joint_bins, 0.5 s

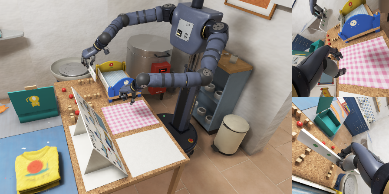R joints 73 35 -83 78 38 -73 56, 679 -252 204, -4 -24 -97, 98 -17 1, 2, tips 15 36 124, 26 53 126, 6 54 125, -9 38 59, -21 38 54. L joints 59 31 -62 67 92 -65 -56, 610 139 154, 0 0 -100, -20 98 0, 36, tips 15 -21 124, 23 -72 126, 6 -72 125, -10 -40 66, -22 -39 60. Torso joints 793. Base. Camera 1133 907 859, -52 -62 -58, -81 58 11

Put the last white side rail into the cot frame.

131 158 132 225 130 72 166 0 128 128 128 128 128 128 128 128 128 128 128 128 128 128 128 128 128 128 128 128 128 128 96 128 128 128 128 128 128 128 128 128 128 128 128 128 128 128 127 128 128 128
